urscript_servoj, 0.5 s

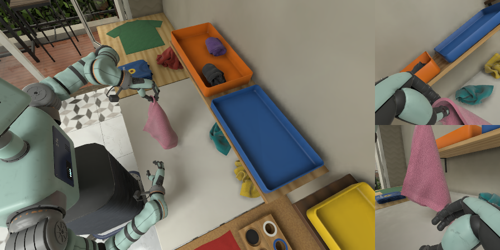R joints 4 16 -4 122 99 -87 31, 356 -77 901, -28 77 -57, 86 47 21, 35, tips 13 15 104, 18 63 105, 3 63 105. L joints 85 50 -37 127 106 -133 131, 458 81 1166, 20 -17 -96, -98 0 -21, 0, tips 15 -36 103, 15 -49 106, 4 -42 103. Torso joints 244. Base. Camera 405 -358 1696, 21 46 -86, 92 -39 1
servoj([0.0751, 0.2733, -0.0627, 2.1375, 1.7318, -1.5143, 0.5328]) # right
rq_move(143) # right
set_thumb([0.013, 0.015, 0.104]) # right
set_index([0.018, 0.063, 0.105]) # right
set_middle([0.003, 0.063, 0.105]) # right
servoj([1.4758, 0.8744, -0.6448, 2.2203, 1.8517, -2.3164, 2.2787]) # left
rq_move(255) # left
set_thumb([0.015, -0.036, 0.103]) # left
set_index([0.015, -0.049, 0.106]) # left
set_middle([0.004, -0.042, 0.103]) # left
set_torso([0.244])
set_base([0.000, 0.000, 0.0000])

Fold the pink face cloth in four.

servoj([0.2177, 0.3542, -0.1523, 2.2152, 1.5918, -1.6032, 0.6097]) # right
rq_move(142) # right
servoj([1.6208, 0.8574, -0.8174, 2.0798, 1.8508, -2.3875, 2.4835]) # left
set_thumb([0.015, -0.053, 0.095]) # left
set_index([0.017, -0.034, 0.099]) # left
set_middle([0.004, -0.040, 0.102]) # left
set_base([0.000, 0.000, 0.0002])
